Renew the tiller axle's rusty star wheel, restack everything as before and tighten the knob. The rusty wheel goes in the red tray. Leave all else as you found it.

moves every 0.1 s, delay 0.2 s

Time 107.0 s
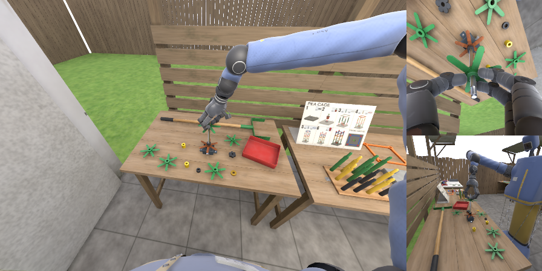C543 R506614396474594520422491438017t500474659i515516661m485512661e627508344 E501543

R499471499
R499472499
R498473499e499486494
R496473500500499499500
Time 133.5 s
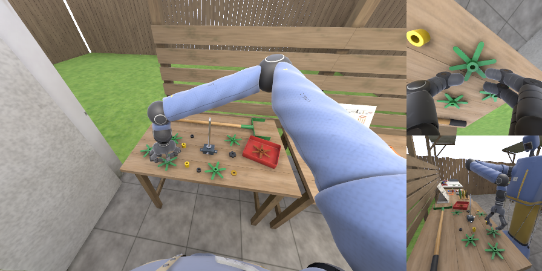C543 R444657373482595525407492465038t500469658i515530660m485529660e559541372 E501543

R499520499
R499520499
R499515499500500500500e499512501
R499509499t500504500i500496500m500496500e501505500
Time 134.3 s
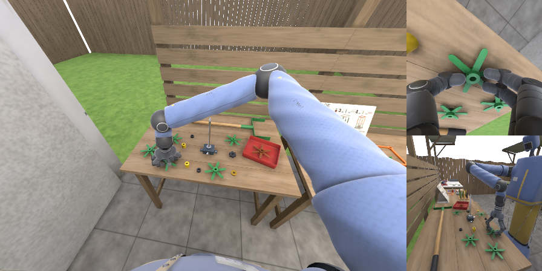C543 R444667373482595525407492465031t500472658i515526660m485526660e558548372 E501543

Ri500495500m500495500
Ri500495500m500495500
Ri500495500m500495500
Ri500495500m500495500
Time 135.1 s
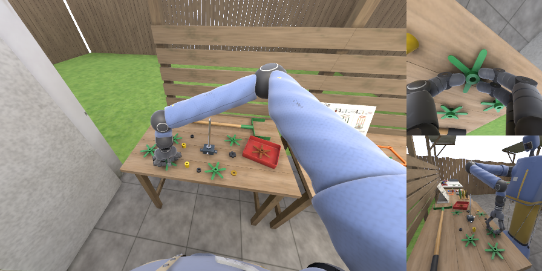C543 R444667372482595525407492465022t500471658i515517660m485515660e558548372 E501543

Rt500511497i500493497m500495496
Rt500516494i500489495m500491494
Rt500515493i500488494m500489493
Rt500515493i500486494m500487493
hold
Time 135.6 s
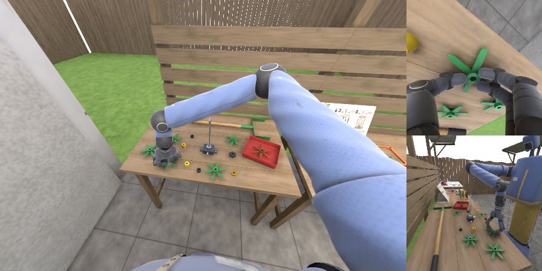C543 R444667373482595525407492465019t500474658i515517660m485515661e558548372 E501543

R499497499
R499492499i500486493
R500481500500499500500
R502471500500498500500
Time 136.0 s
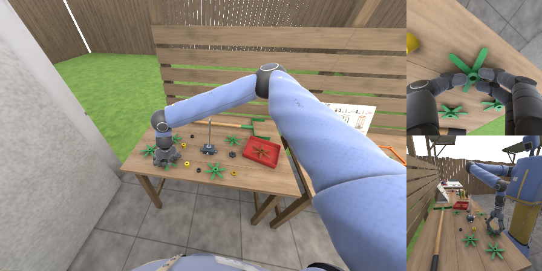C543 R444666372482595525407492465018t500475658i515517661m485514661e558548372 E501543

R509461503500494500500
R518454507500490500500e533469495
R527453511500488500500e546470493
R532454513500489500500e550471490
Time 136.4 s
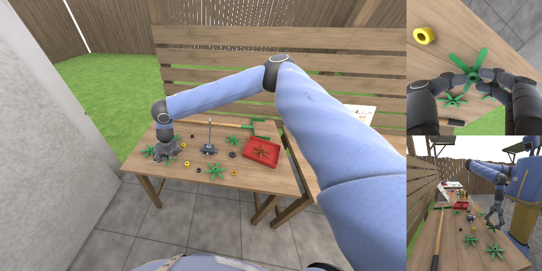C543 R446656373481595524408491461017t500475658i515517661m485513661e563541371 E501543

R534455514500490500500e550474488
R534455514500490500500e549475486
R534455513500490500500e547476484
R533456513500490500500e544479483
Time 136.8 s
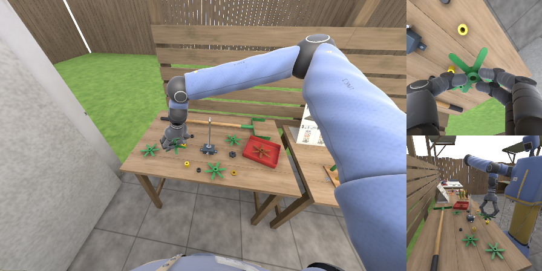C543 R461634379477595521417491445017t500475658i515517661m485513661e582528367 E501543

R533456513500491500500e542479481
R533455513500491500500e540479480
R534456513500490500500e538481479
R535456513500489500500e537483478
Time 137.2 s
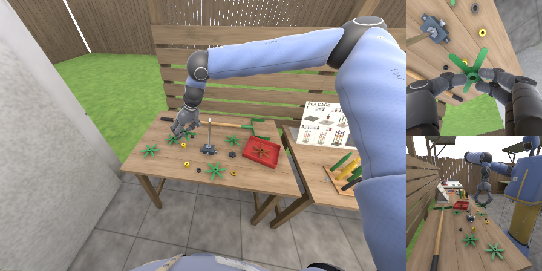C543 R475616385473595517425491434017t500475658i515517661m485513661e601518360 E501543

R536459513500488500500e536485477
R538463514500487500500e535487477
R540474514500485500500e533494479
R540485513500484500500e529500482
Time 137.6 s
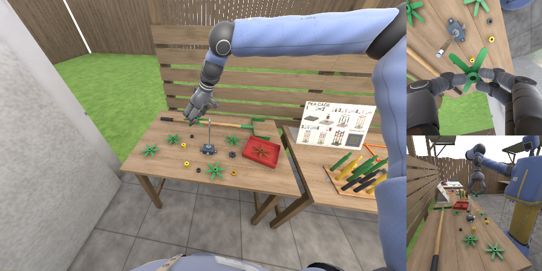C543 R490599390470595513438491422017t500475658i515517661m485513661e617510350 E501543

R529500509500486499500i500485492m500489494e521506489
R517508505500488499500e512509496
R506512501500492499500e505508500
R501509500e502505501
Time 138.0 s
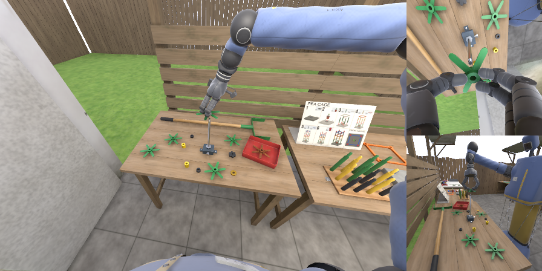C543 R505595395468595506456491411017t500475658i515517661m485513661e629508343 E501543

R499504499
hold
hold
R499500498
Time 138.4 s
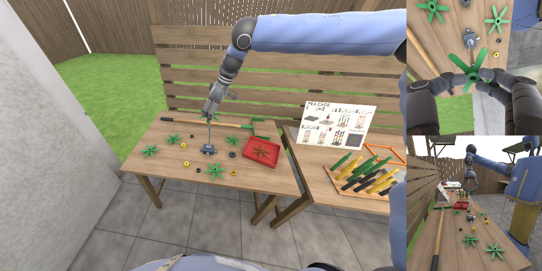C543 R506598396469595505460491409017t500475659i515517661m485513661e630510343 E501543

R499502498500499501500
R499504499
R499504499
R498504499
R499504499500500500500
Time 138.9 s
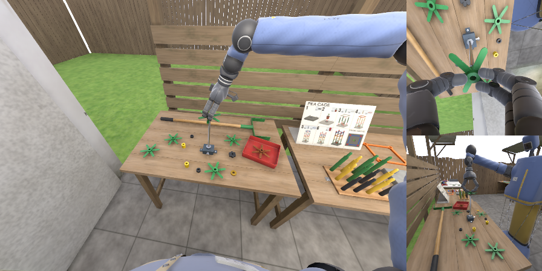C543 R506600395468595504461491408017t500475659i515517661m485513661e631512343 E501543

R499504499
R499504499
R499504498
R499504498i500485490
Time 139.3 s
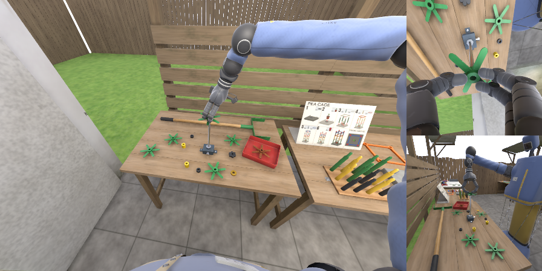C543 R506602395468594504461491408017t500475659i515517661m485513661e631513344 E501543

R499504499
R499503499
hold
hold
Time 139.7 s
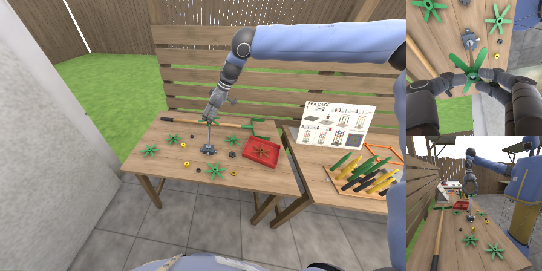C543 R506605395468594504461491408017t500475658i515517661m485513661e631515344 E501543

hold
R499504499
R499512499
R499521499e502513503
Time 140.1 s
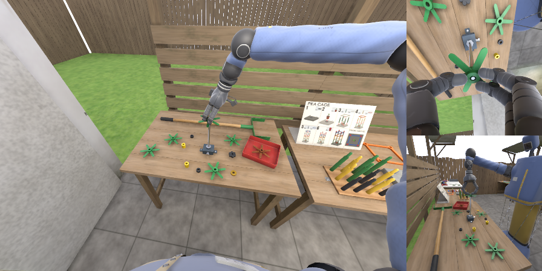C543 R506605395468595504461491408017t500475659i515517661m485513661e631515344 E501543

R499526499e503514503
R499529498e502518504
R499529499e503519504
R499529499e502518504
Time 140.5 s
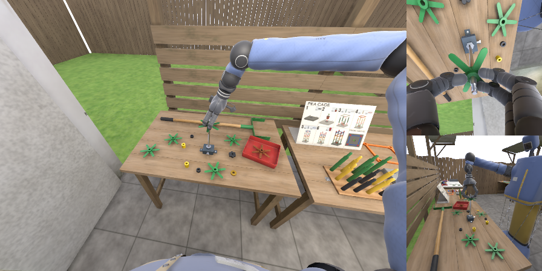C543 R506616395468595504461490408017t500475659i515517661m485513661e631519346 E501543

R499529499
R499530498
R499530499
R499528499
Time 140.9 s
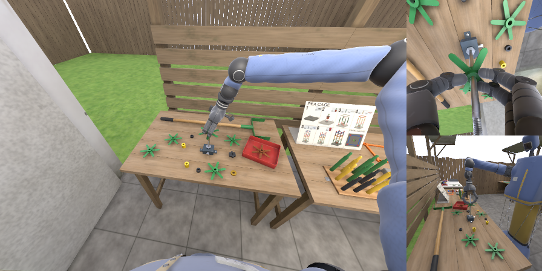C543 R506629395468595504461491408017t500475659i515517661m485513661e631526348 E501543

R499529498
R499529499m500490495e500517503
R499529499e499517503
R499526499e499517503
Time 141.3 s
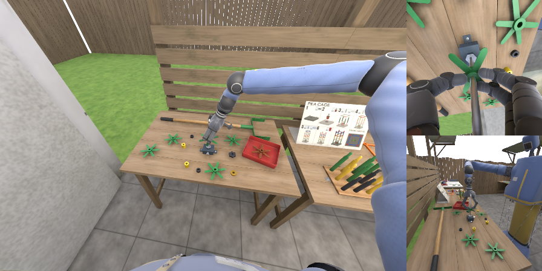C543 R506642395468595504461490408017t500475659i515517661m485513661e630535350 E501543

R500523499e500517502
R500515499e500511501
R500509498t500511495i500488493m500492496
R499502499t500504499i500496498m500497499
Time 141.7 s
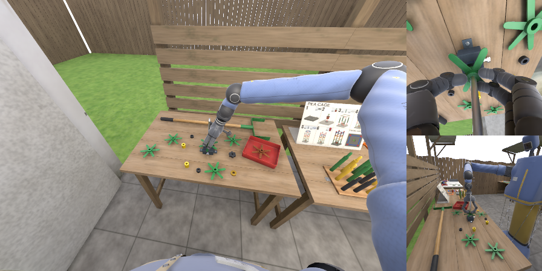C543 R506654395468595504461490408017t500475659i515517661m485513661e630541351 E501543

R499500499t500499500i500501500m500501500
R499500499t500497500i500502500m500502500
Rt500496500i500504500m500504500
Rt500495500i500505500m500505500
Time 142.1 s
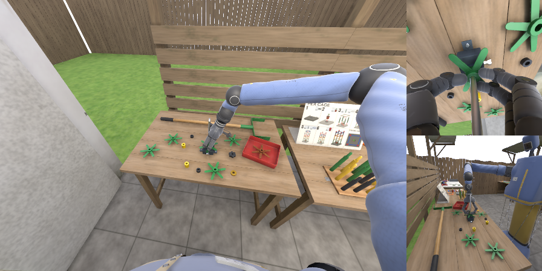C543 R506655396468594504461491408018t500474659i515517661m485514662e629543351 E501543

Rt500489501i500514500m500516499
Rt500489502i500515500m500514499
Rt500490502i500514499
R499499499t500493502i500506499m500504499
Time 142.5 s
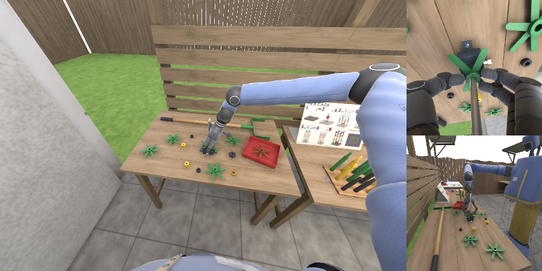C543 R506655395468595504461491408033t500468658i515525660m485523661e629543351 E501543

R501494499t500502501i500499500
R503488498500499500500t500505500i500496500
R507481496500497500500
R512477495499494500500t500504499
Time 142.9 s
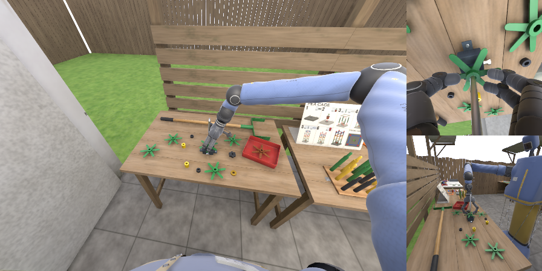C543 R507654395468595504461491408048t500462659i515534660m485530660e630542351 E501543

R519480499499492500500i500500501m500499500
R524486506499491500500t500504498i500498499m500497499e515490489
R525494514499491500500t500501500i500499500m500500501e509494493
R522497522499492500500t500503500i500497500m500498500e504496497
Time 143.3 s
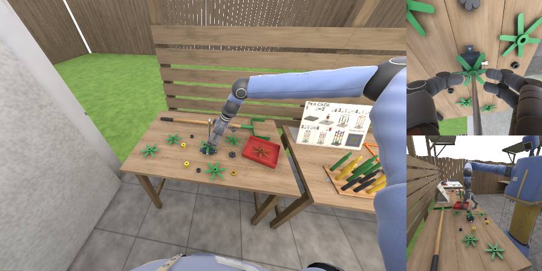C543 R513646395467594501470490405039t500468658i515531660m485530660e635538348 E501543

R516500532499492500500i500498500e492498505
R508502540499492500500e480499513
R494503544500492499500t500502499i500498499m500497499e467499521
R480504544500492499500t500499500i500500501m500499500e457499526
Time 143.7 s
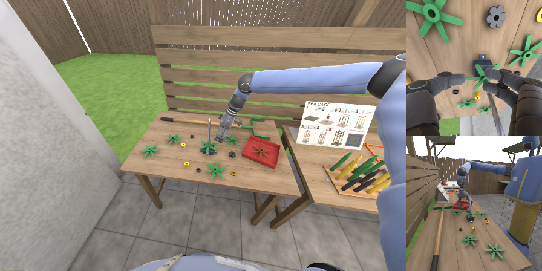C543 R521645404467594496481489403035t500471658i515529660m485528660e635535346 E501543

R466503538500492500500t500502500i500498500m500498500
R457503531501493500500t500499501i500500501m500501501
R452503522501494499500
R448504515501494499500m500501500
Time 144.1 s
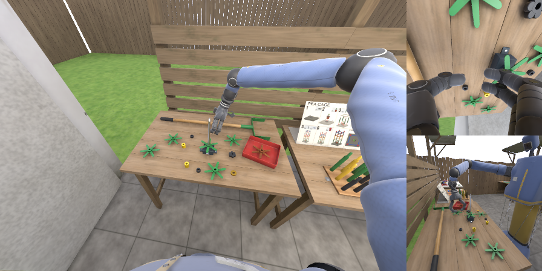C543 R513647423467594489494487401032t500472658i515527660m485526660e618535356 E501543

R446506509501494500500
R448510505500495500500
R454514501500495500500e453511513
R462517498501495500500e462510509
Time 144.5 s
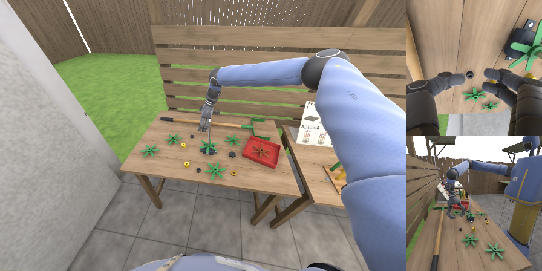C543 R492650429469594486503487401033t500471659i515527660m485527660e596537365 E501543

R476517497501496500500
R489513498501497501500
R497506499
R500502498500500500500
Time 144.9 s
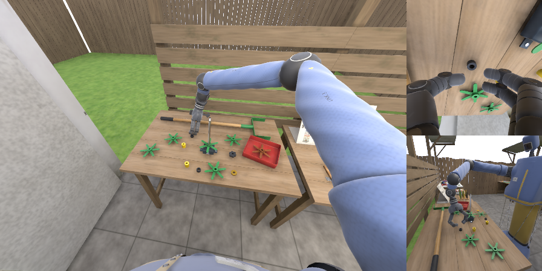C543 R479656429471594484510486401033t500471659i515527660m485527660e580540369 E501543

R499499499
hold
R499500499
R499505499
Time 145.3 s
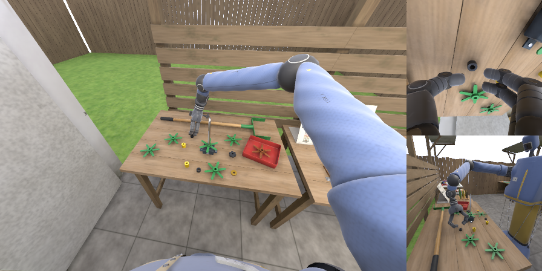C543 R478658429470594484511487401033t500471659i515527660m485527660e579541369 E501543

R499512500
R499518500
R499520499t500505500i500496500m500496500
R499516499i500495500m500495500
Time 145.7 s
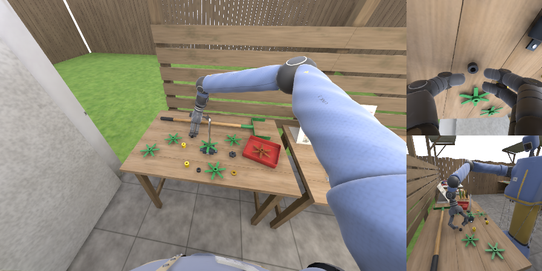C543 R478662429470594484511487402033t500471659i515527660m485527660e579543370 E501543

R499509499t500505500i500495500
Rt500503500i500495500m500495500
Rt500502500i500495500m500495500
Rt500502500i500495500m500495500
